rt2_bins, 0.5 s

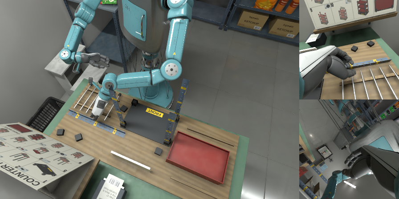R 391 51 1021, -11 99 8, -98 -10 -15, 16, tips 16 31 124, 24 62 125, 7 62 125. L 589 198 931, 16 -45 -88, -78 -61 17, 16, tips 15 -31 124, 24 -62 125, 6 -62 125. Base. Camera 668 713 1785, -34 -37 -86, -73 69 -1

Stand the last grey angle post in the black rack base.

0 128 128 128 128 128 128 211 128 128 128 128 128 128 128 128 128 143 129 128 190 143 96 212 128 128 128 128 128 128 128 128 128 128 128 128
